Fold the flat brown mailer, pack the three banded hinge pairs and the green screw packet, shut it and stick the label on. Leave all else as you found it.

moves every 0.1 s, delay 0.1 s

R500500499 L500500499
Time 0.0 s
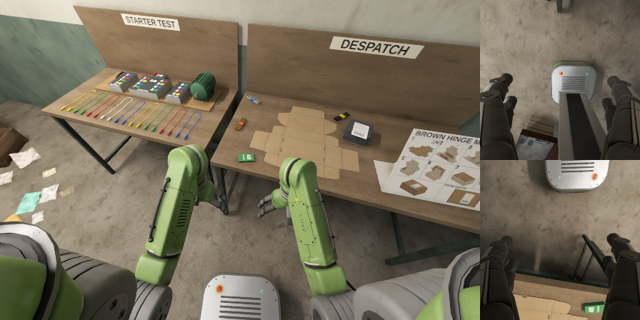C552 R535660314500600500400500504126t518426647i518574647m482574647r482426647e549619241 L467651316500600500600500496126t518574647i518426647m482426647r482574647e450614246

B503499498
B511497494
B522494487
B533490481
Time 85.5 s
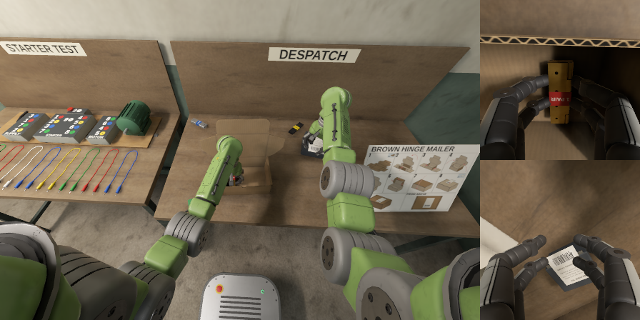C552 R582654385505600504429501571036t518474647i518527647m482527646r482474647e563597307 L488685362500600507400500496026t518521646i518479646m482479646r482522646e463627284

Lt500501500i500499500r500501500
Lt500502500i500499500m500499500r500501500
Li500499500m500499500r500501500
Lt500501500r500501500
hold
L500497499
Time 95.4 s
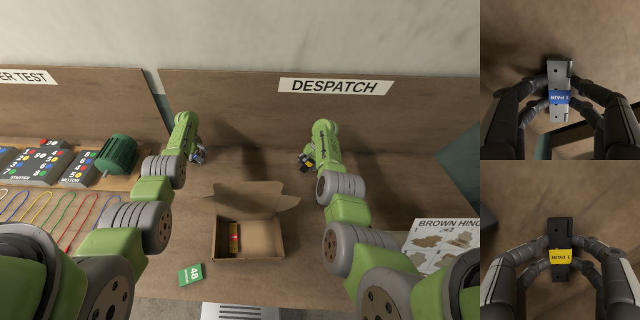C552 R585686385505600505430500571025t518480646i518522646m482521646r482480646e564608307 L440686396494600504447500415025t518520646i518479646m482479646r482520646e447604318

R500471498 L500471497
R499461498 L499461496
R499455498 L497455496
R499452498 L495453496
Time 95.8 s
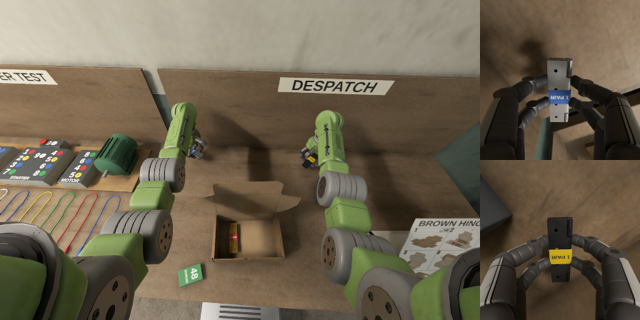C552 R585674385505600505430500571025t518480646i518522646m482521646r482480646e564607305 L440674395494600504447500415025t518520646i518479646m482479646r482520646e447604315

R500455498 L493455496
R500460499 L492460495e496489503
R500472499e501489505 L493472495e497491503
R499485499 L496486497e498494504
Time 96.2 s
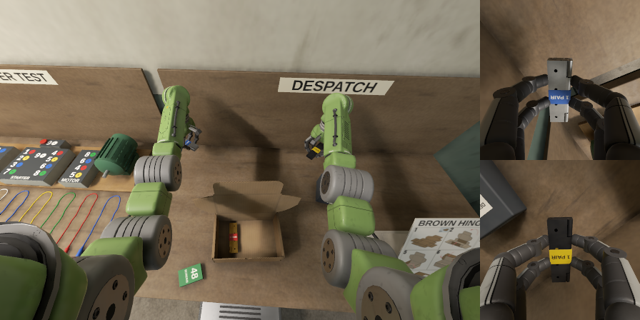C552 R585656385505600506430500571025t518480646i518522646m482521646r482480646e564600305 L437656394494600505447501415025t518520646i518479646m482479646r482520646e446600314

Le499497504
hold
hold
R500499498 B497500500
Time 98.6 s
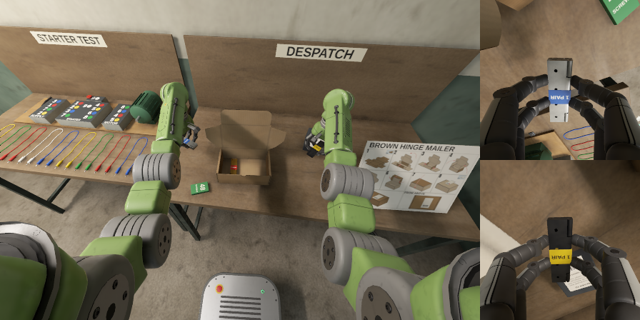C552 R584655385505600505430500571025t518480646i518522646m482521646r482480646e564599307 L437655395494600504447500415025t518520646i518479646m482479646r482520646e445599315

hold
hold
hold
hold
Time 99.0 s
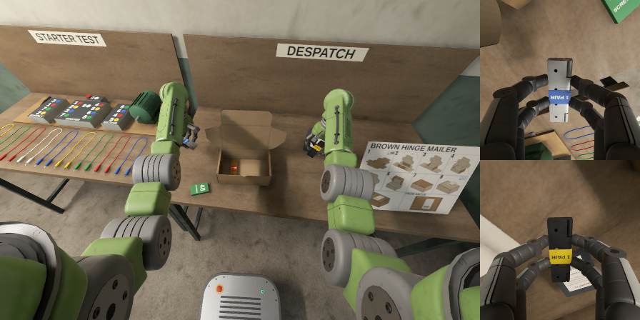C552 R585655384505600505430500571025t518480646i518522646m482521646r482480646e564600306 L437655394494600504447500415025t518520646i518479646m482479646r482520646e446599314

hold
hold
L509501485500507500500
L519502471500515500500
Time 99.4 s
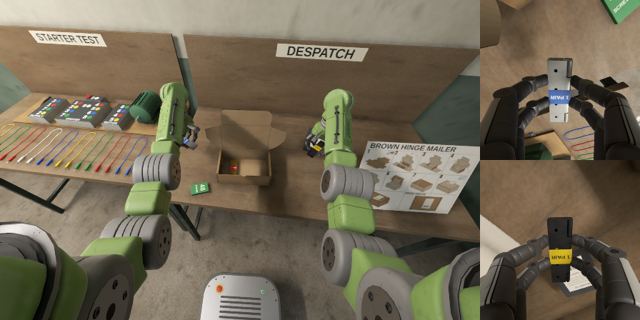C552 R585655384505600505430500571025t518480646i518522646m482521646r482480646e564599306 L437655393494600504446500416025t518520646i518479646m482479646r482520646e446599314

L532503466500520500500
Rt500523490i500466482r500531485 L542502470500523500500
L549503478499523500500
L552502487499522500500
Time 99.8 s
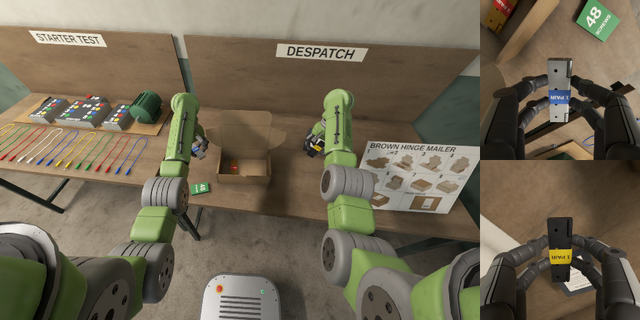C552 R585655385505600505430500571025t518480646i518522646m482521646r482480646e564600306 L452657382495600506423500436025t518520646i518479646m482479646r482520646e451608303

L553501492499522500500
L552500492499522500500
L552499492500521499500
L552499491500521499500
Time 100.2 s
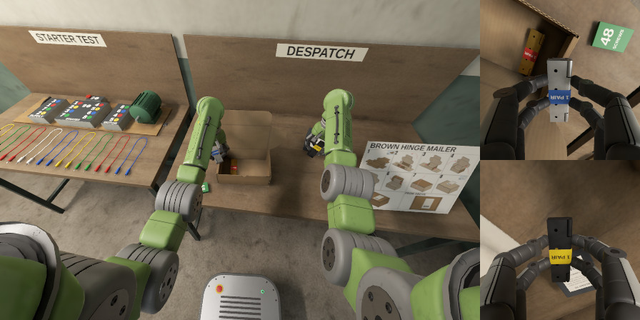C552 R584655385505600505430500571025t518480646i518522646m482521646r482480646e564599306 L474657378497600506407499463025t518520646i518479646m482479646r482520646e460610299

L552499491500521500500
L550500492500521500500
L544500493500518499500
Re500498502 L536500494500515499500e516501503
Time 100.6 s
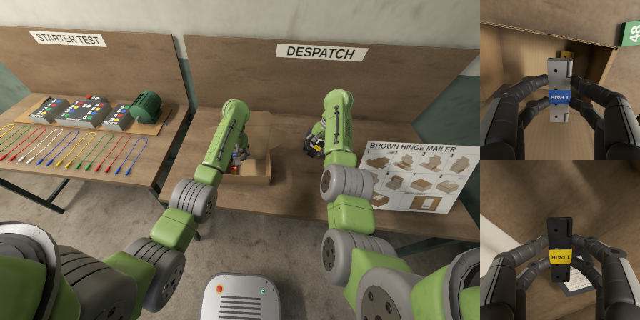C552 R584655385505600505430500571025t518480646i518522646m482521646r482480646e564600306 L496658376499600507400499493025t518520646i518479646m482479646r482520646e469609300

L521499496500509499500
hold
hold
hold
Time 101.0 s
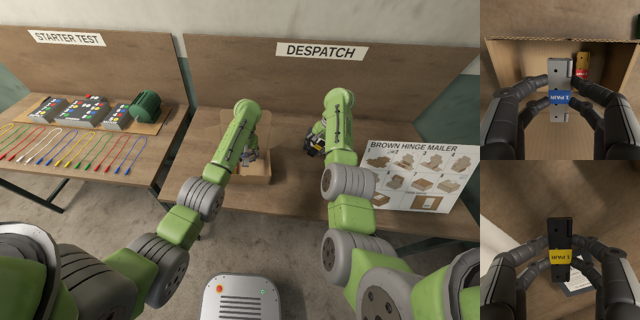C552 R584654385505600505430500571025t518480646i518522646m482521646r482480646e563598306 L504657375500600506400500504025t518520646i518479646m482479646r482520646e473608300

hold
hold
hold
L498499499
hold
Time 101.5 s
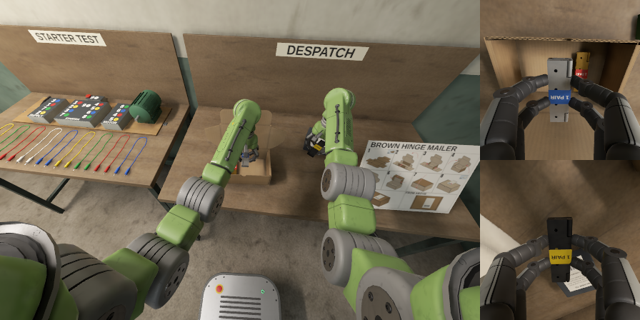C552 R584654385505600505430500571025t518480646i518522646m482521646r482480646e563598306 L504657375500600506400500504025t518520646i518479646m482479646r482520646e473608300

hold
hold
Re500494502 L498512501501500500500e499500500
L497527503
L497537503
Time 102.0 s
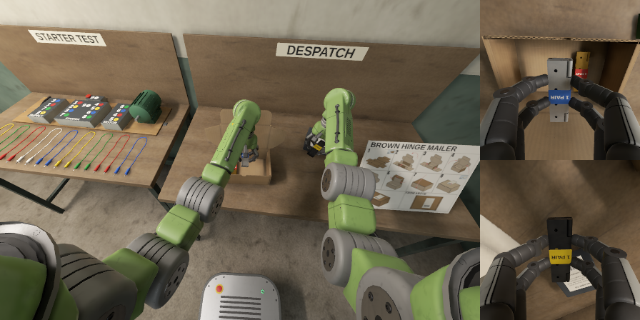C552 R584655385505600505430500571025t518480646i518522646m482521646r482480646e564598306 L504660375500600507400500504025t518520646i518479646m482479646r482520646e473609300

L498540502
L498538501
L498533500
L499524500
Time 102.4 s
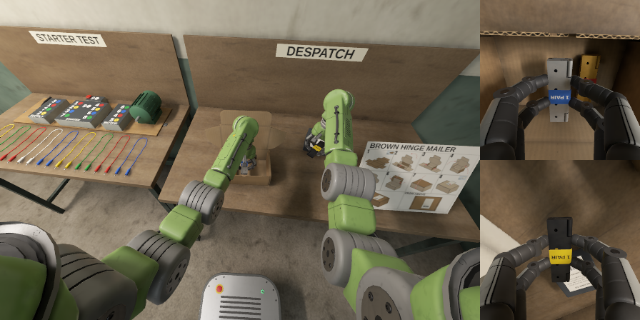C552 R584655385505600505430500571025t518480646i518522646m482521646r482480646e563598306 L503677376500600507400500504025t518520646i518479646m482479646r482520646e473614300

L499518499
L499509499
hold
L499499498
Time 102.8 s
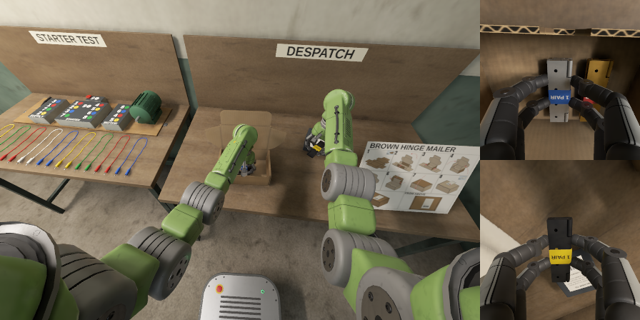C552 R584655385505600505430500571025t518480646i518522646m482521646r482480646e563598306 L503686377500600507400500504025t518520646i518479646m482479646r482520646e473616301

hold
hold
hold
L499499499t500488496i500518493m500518493r500483493
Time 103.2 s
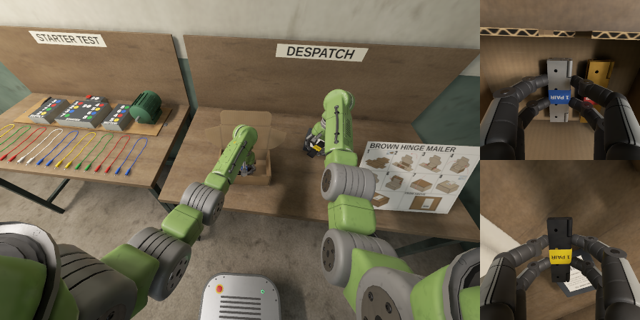C552 R584655385505600505430500571025t518480646i518522646m482521646r482480646e564598306 L503686377500600507400500504025t518520646i518479646m482479646r482520646e473616301

Lt500499500i500501500m500501500r500499500
Lt500501500i500499500m500499500r500501500
Lt500501500i500499500m500499500r500501500
Lt500502500i500499500m500499500r500501500
Lt500502500i500498500m500498500r500502500
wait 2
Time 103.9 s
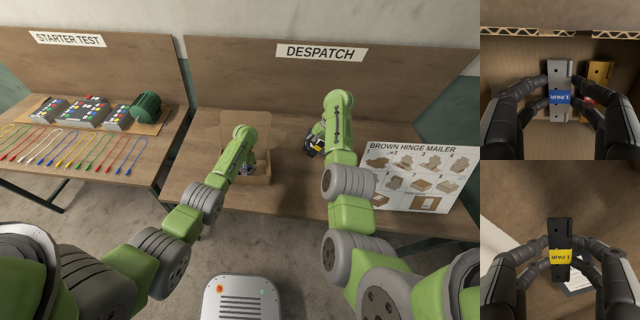C552 R584655385505600505430500571025t518480646i518522646m482521646r482480646e564598306 L503686377500600507400500504033t518524647i518475647m482476646r482524646e473616301

hold
hold
R491499495500497500500
R477500488500493500500
R464502483500489500500 L498492497t500501500
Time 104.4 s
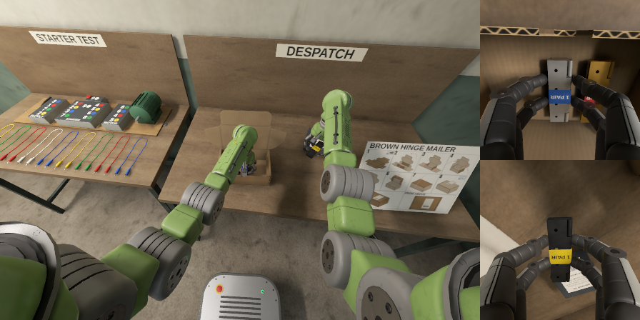C552 R583655384505600505429500570025t518480646i518522646m482521646r482480646e563599305 L503686377500600507400500504034t518524647i518474647m482475646r482525646e473616301

R455502482500486500500 L498480496
R450502485500484500500 L499466495m500499500r500501500
R449502488499483500500 L499454493t500501500i500499500
R448501492499484500500 L494450492500496500500
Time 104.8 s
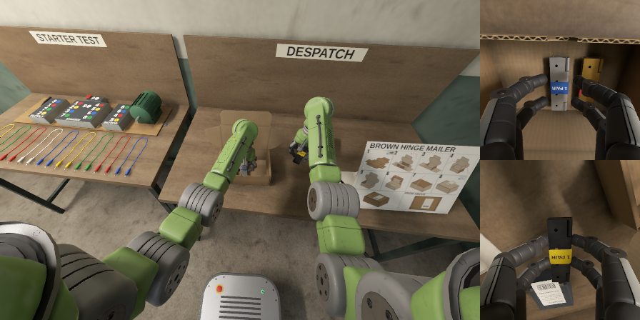C552 R563657377504600506415500552025t518480646i518521646m482521646r482480646e555605298 L503676376500600508400500504035t518525647i518474647m482474647r482525646e473615300

R448501495500484500500 L486452491499488500500r500501500
R448500496500484500500 L475464489499478500500e490491494
R448500496500485500500e480504501 L464481489499468500500e485497491
R448500496500485501500 L457494488498461500500e482502491
